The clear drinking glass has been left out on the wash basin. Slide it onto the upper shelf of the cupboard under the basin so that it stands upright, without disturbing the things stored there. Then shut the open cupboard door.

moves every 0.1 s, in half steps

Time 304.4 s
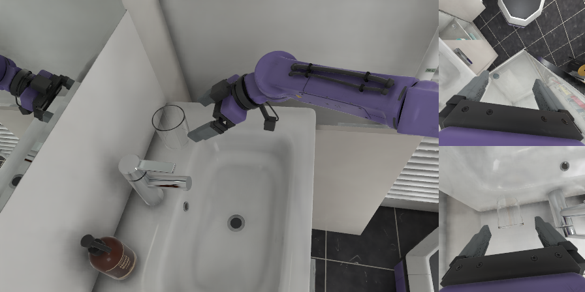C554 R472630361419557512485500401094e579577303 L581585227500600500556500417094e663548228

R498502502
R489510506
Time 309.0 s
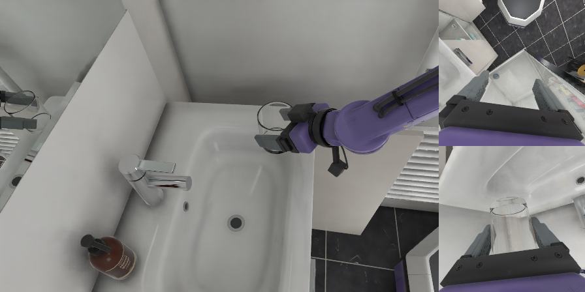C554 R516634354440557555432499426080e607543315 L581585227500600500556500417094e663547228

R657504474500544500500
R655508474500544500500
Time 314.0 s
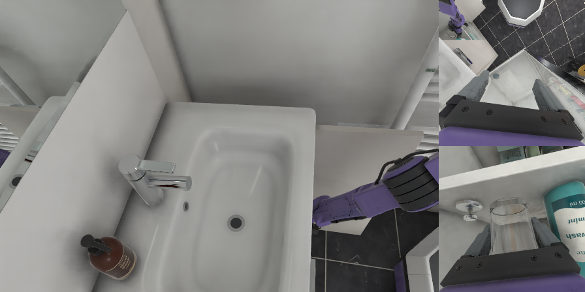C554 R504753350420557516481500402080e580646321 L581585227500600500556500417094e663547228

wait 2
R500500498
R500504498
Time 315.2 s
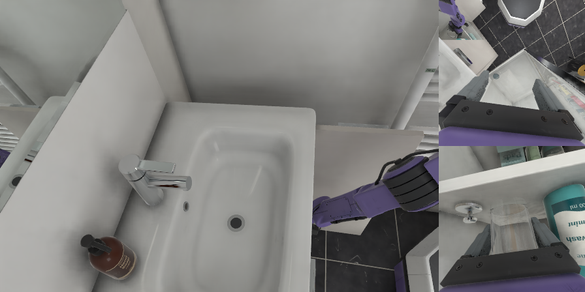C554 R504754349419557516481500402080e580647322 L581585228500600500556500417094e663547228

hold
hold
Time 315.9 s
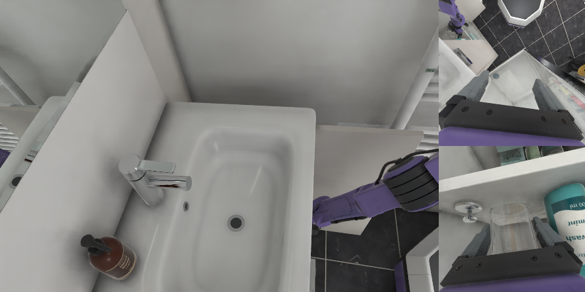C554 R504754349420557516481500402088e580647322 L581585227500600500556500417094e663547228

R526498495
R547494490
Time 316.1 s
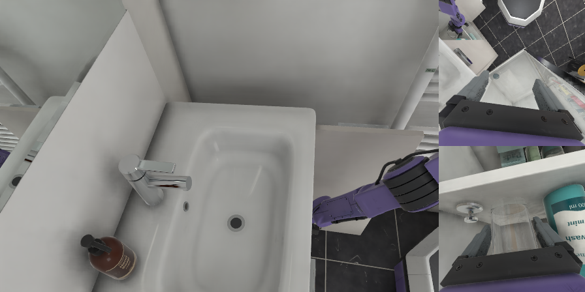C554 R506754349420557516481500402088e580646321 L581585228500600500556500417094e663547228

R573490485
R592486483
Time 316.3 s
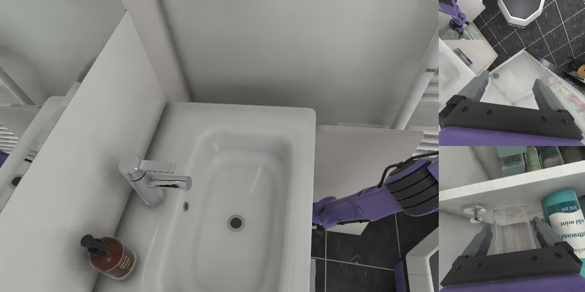C554 R510753348420557516481500402088e580645318 L581585228500600500556500417094e663547228

R604484481
R611476479499500496500
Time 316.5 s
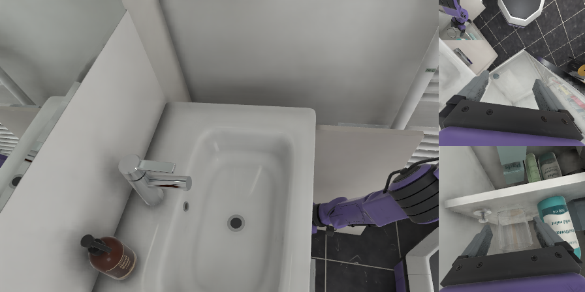C554 R518752347420557516481500402088e580642313 L581585227500600500556500417094e663547228

R613464479498500489500
R611448479496500483500
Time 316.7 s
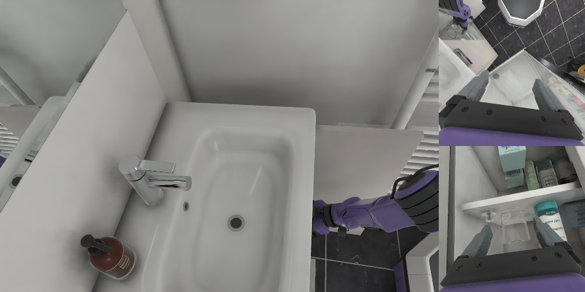C554 R527750345421559516481500402088e580639308 L581585228500600500556500417094e663547228

R605436479495500476500
R592434483495500474500
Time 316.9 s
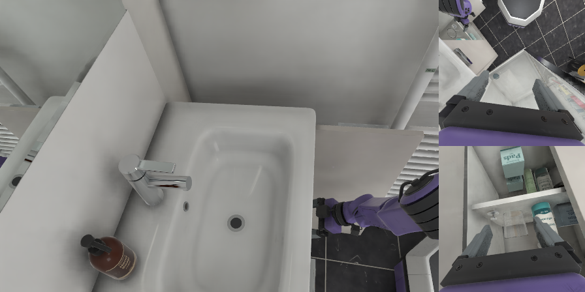C554 R535745343424563515481500402088e579633303 L581585227500600500556500417094e663547228

R572444487495500476500
R549460490497500483500
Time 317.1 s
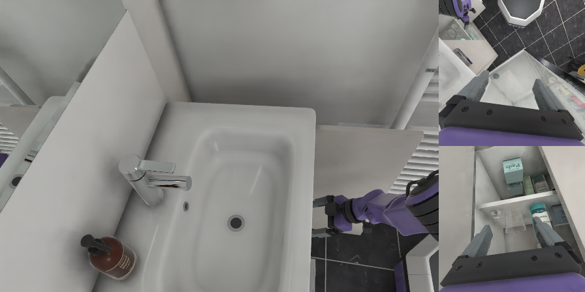C554 R541740342429569514481500402088e578626300 L581585227500600500556500417094e663547228

R528478494
R513490497
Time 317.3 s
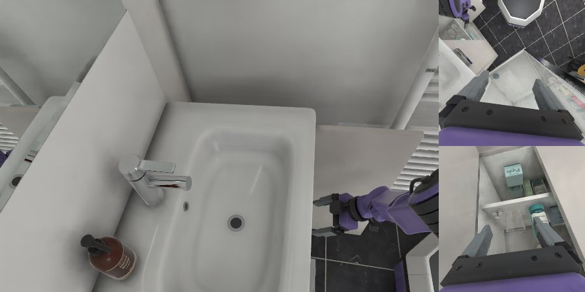C554 R544738342431571513481500402088e578623299 L581585227500600500556500417094e663547228

hold
hold
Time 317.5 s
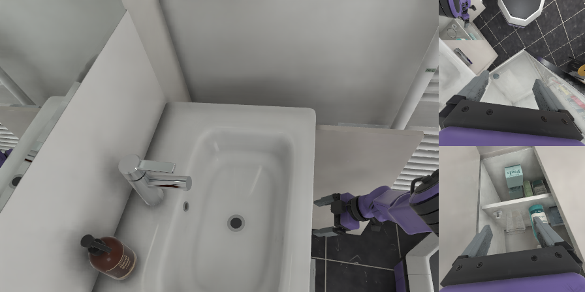C554 R545738341432572513481500402088e578622299 L581585227500600500556500417094e663547228

hold
R506484499497500493489
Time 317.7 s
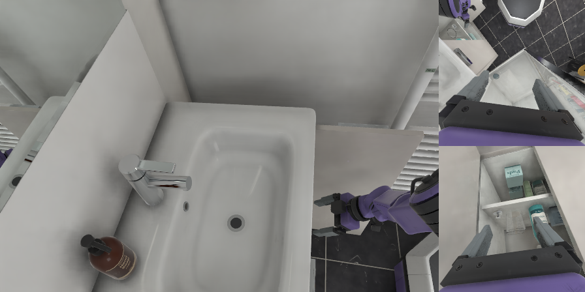C554 R545738341432572513481500402085e578622299 L581585227500600500556500417094e663547228

R513466499497500485467
R521438498495500474500
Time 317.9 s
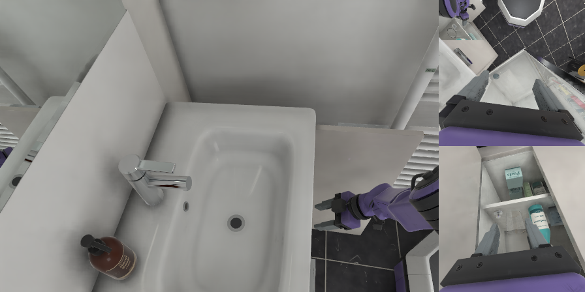C554 R546735341435575513481500402055e577619299 L581585227500600500556500417094e663547228

R529416498493500466475e477370520 Le500500500
R537396498491500457500e480338537
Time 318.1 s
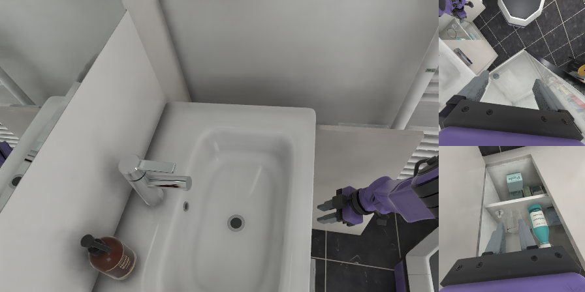C554 R548728341442580511481500402030e575611300 L581585227500600500556500417094e663547228

R544384497490502453481e487314561
R545372499490502451500e502298586
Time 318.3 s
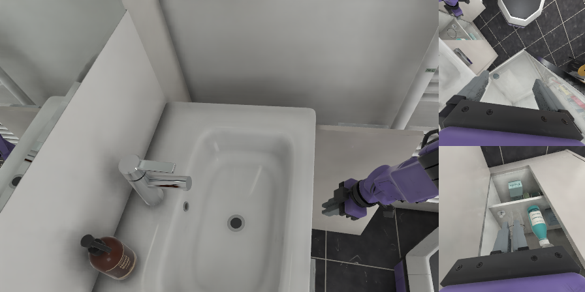C554 R551719341452587509481500402011e574597303 L581585227500600500556500417094e663548228

R547364500490500451489
R542358503491500455500
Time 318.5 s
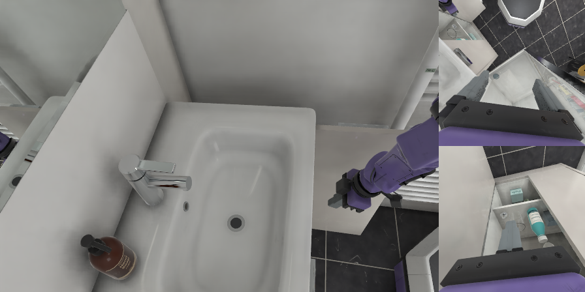C554 R554708341464593507480500402000e574581310 L581585227500600500556500417094e663547228

R538354504492500460500
R531352507493500466500
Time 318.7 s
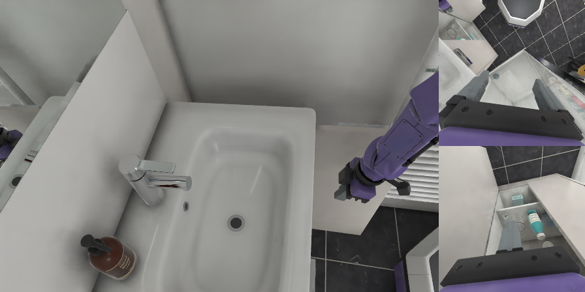C554 R557697341473596505480500402000e579566320 L581585227500600500556500417094e663547228

R527350510494500472500
R524350513495500474500
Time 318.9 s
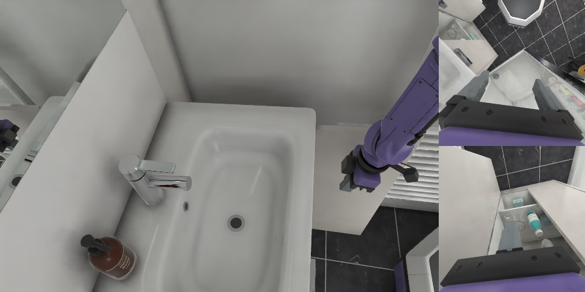C554 R559685342480598504480500402000e587553332 L581585227500600500556500417094e663547228

R521354515497500477500
R519370518498500479500e629430564
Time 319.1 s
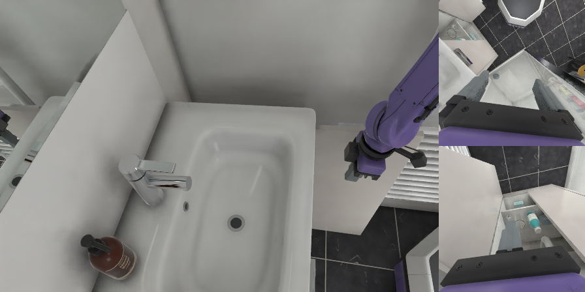C554 R560674343486599503480500402000e599544343 L581585228500600500556500417094e663547228

R516390520497500483500e604448493
R513404517497500485500e580460439
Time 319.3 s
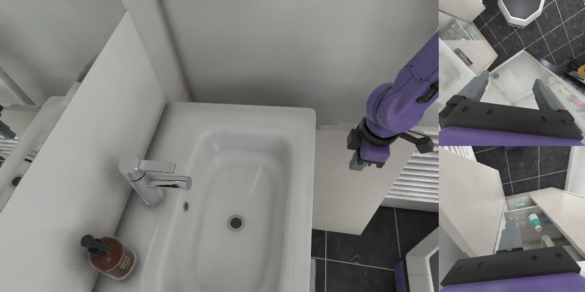C554 R562666345490599503480501402000e608540345 L581585228500600500556500417094e663547228

R513414527499498487500e566470422
R515418552501498488500e555478426
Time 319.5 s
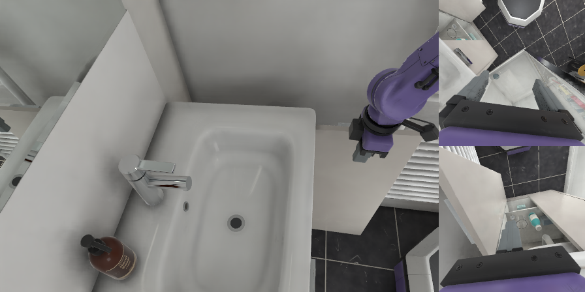C554 R563659347494600503480501402000e614537340 L581585227500600500556500417094e663547228

R520434588506500489500e536488438
R524454618510500492500e508498451
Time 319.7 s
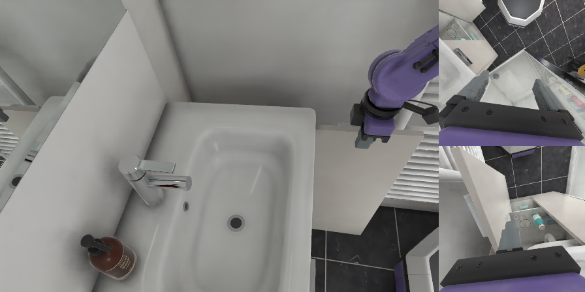C554 R564654354496600504481503402000e617535335 L581585227500600500556500417094e663547228

R528476637514500493500e480508461
R530492647515500495500e457516470
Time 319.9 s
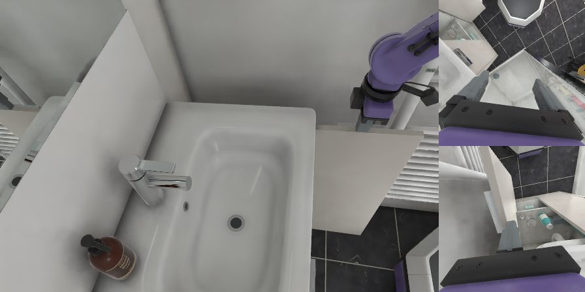C554 R567652365498600507481506402000e617536332 L581585228500600500556500417094e663547228

R527510641517500496500e438524483
R523530623517500497500e427530499
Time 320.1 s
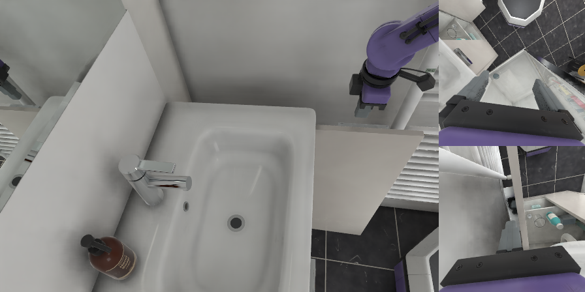C554 R569653375499599511481510402000e613537330 L581585227500600500556500417094e663547228

R517558592e424534521
R512582558e424538541
